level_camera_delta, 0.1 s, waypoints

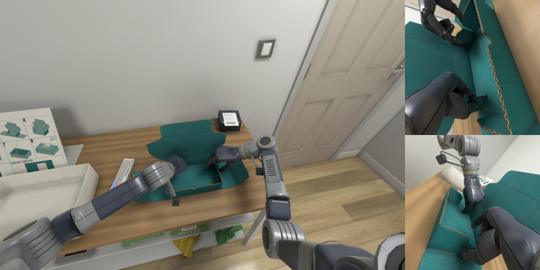R 50 599 419, -45 89 3, -89 -45 4, 31, tips 15 15 124, 15 78 126, 6 44 75, -10 40 66, -21 39 59. L -130 618 413, -41 83 38, -76 -8 -64, 0, tips 11 -41 124, 16 -53 125, 6 -45 63, -10 -43 56, -22 -42 51. Base. Camera 658, 0 69 72, 100 0 0

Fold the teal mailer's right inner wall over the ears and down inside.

R501501502500501511501t499500500i500501499m500500499r500500500l500499500 L499503502498501500500t507467483i507533481m500500500r500500500l501501501 B500500500
